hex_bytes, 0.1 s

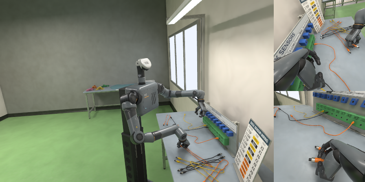R 310 827 1344, -35 89 31, 88 19 44, 0, tips 16 33 107, 25 56 108, 6 44 70, -13 40 62. L 545 647 1569, -42 90 12, -46 -32 83, 12, tips 17 -26 107, 26 -66 109, 6 -44 75, -13 -41 67. Base. Camera 849, -2 22 98, 100 9 0

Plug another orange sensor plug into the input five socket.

8627DD6E37DE8B9817FFF7FE7E68088008178098008007F38008007F3800800800800800800DD7800800800800800800800800800800800800800800800
